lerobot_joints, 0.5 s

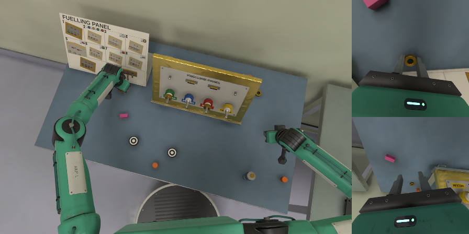R joints -3 82 -21 124 55 -60 43, 448 -443 149, 32 -1 -95, 0 100 -1, 43. L joints 76 16 -118 41 105 -59 -10, 756 230 23, 2 0 -100, 56 83 1, 31. Torso joints 807. Base. Camera 239 -5 1324, 26 -2 -97, -8 -100 0
{"right_j1.pos": -3.2, "right_j2.pos": 81.9, "right_j3.pos": -21.5, "right_j4.pos": 124.1, "right_j5.pos": 54.9, "right_j6.pos": -60.4, "right_j7.pos": 43.5, "right_grip.pos": 39, "left_j1.pos": 76.4, "left_j2.pos": 16.2, "left_j3.pos": -117.7, "left_j4.pos": 41.1, "left_j5.pos": 105.4, "left_j6.pos": -58.6, "left_j7.pos": -9.9, "left_grip.pos": 28, "t1.pos": 806.9, "forward.pos": 0.0, "left.pos": 0.0, "turn_left.pos": 0.0}

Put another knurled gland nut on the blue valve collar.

{"right_j1.pos": -3.2, "right_j2.pos": 81.8, "right_j3.pos": -21.5, "right_j4.pos": 124.0, "right_j5.pos": 54.9, "right_j6.pos": -60.4, "right_j7.pos": 43.4, "right_grip.pos": 39, "left_j1.pos": 87.2, "left_j2.pos": 32.3, "left_j3.pos": -121.4, "left_j4.pos": 75.8, "left_j5.pos": 95.9, "left_j6.pos": -40.9, "left_j7.pos": 4.1, "left_grip.pos": 0, "t1.pos": 807.5, "forward.pos": 0.0, "left.pos": 0.0, "turn_left.pos": 0.0}
